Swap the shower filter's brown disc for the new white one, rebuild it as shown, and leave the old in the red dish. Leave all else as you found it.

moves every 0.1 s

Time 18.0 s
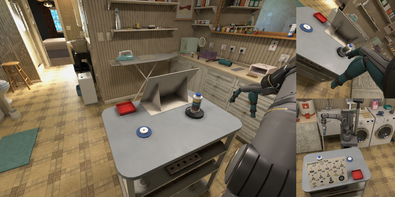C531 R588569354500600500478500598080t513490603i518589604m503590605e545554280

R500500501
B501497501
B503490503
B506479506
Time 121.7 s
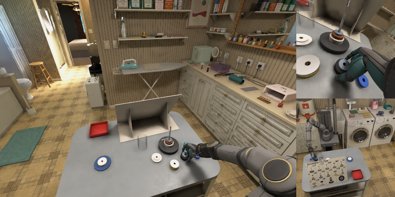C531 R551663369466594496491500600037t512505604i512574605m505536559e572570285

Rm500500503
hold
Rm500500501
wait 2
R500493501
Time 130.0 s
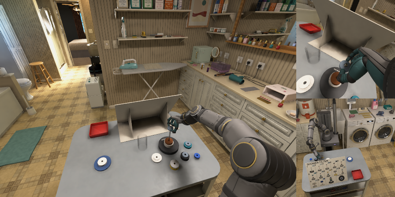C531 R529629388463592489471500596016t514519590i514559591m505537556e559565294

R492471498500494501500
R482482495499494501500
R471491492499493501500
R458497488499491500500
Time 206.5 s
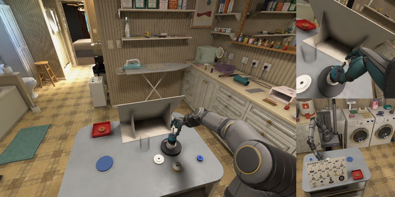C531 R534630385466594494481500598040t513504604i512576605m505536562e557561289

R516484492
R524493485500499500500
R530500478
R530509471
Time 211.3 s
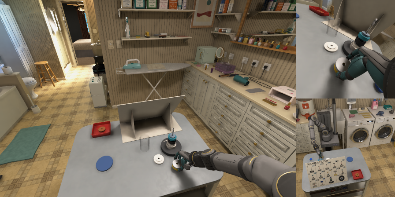C531 R537659353467594493479500598026t512513605i513567605m505536556e568563274

R499463507
R499458510
R498455514
R498453519500501500500
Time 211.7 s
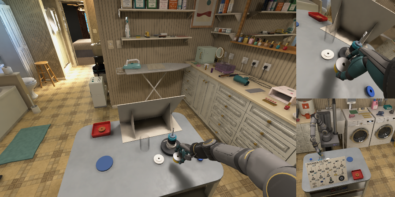C531 R537646356467594493479500598026t512513605i513567605m505536556e558557271

R497453524t502506499
R497455528
R496457532
R497461536500501501500
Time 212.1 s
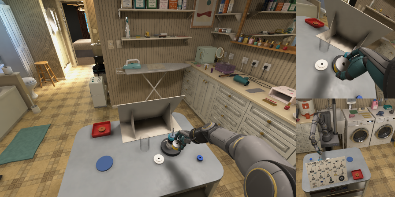C531 R536631364467594493480500598026t514513604i513567605m505536556e549554273

R497465538
R497471538
R497478536
R497484533
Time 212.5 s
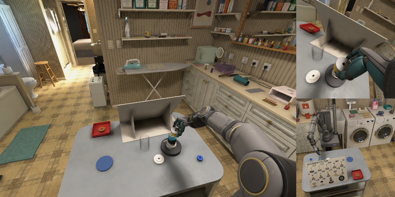C531 R535621376466594493481500598026t514513604i513567605m505536556e552556279

R498491529
R498498524
R499503518
R499506511
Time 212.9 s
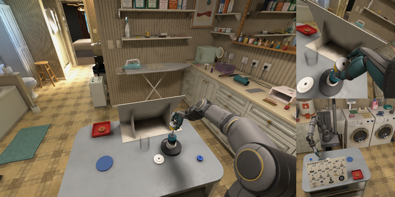C531 R534619384466594493481500598026t514513604i513567605m505536556e555559286

R499505506
R500504502
hold
Rt499506500
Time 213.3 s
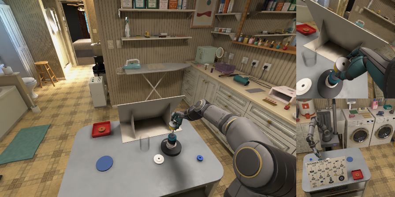C531 R534621385466594494481500598026t514513604i513567605m505536556e556560287

hold
hold
R500501500
R501503499
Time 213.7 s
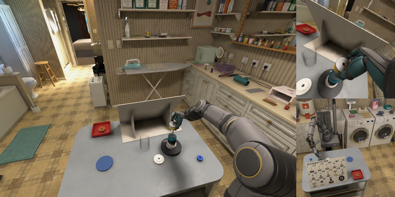C531 R534621385466594494481500598026t513513605i513567605m505536556e556560287

R501505498
R501506499
R501506499
R501505500
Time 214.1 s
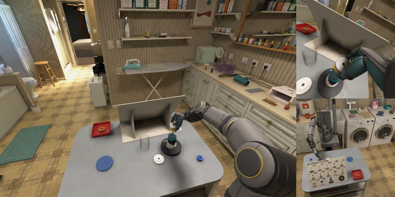C531 R534623385466594494481500598026t513513605i513567605m505536556e556560287

hold
hold
hold
Rt502506499
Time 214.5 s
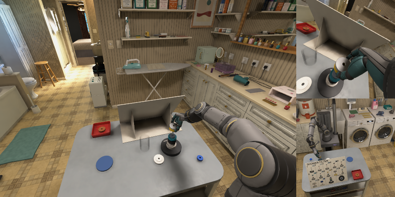C531 R534624385466594494481500598026t513513605i513567605m505536556e556560287

hold
hold
R500502500
R500505500
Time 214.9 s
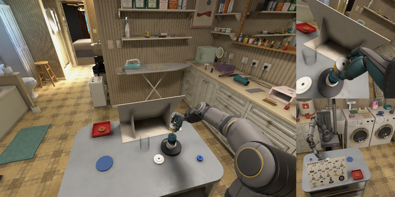C531 R534624385466594494481500598026t514513605i513567605m505536556e556560287

R500507500
R500508501
R499509501
R499510500
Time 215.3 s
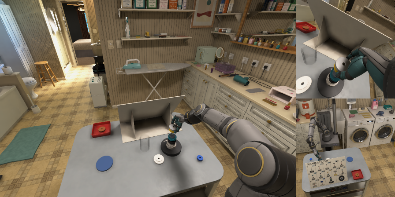C531 R534626385466594494481500598026t514513605i513567605m505536556e557561288

R499514500t499506499
R500517500
R500520500
R500521501
